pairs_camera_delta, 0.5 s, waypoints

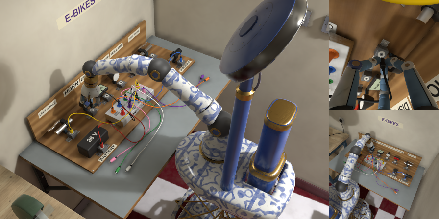R -363 -28 1846, -16 60 78, -83 -52 22, 7, tips 0 -17 146, 8 5 144, -8 5 144. Base. Camera 1387, -1 -69 -72

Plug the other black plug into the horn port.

position x=-1 y=+6 z=+7 rotation rx=+1.3 ry=+1.3 rz=-1.3 grip=-7 thumb thumb_x=+0 thumb_y=+15 thumb_z=-7 index index_x=-17 index_y=-10 index_z=-11 middle middle_x=+16 middle_y=-9 middle_z=-11 | base forward=+0 left=+0 turn_left=+0.0
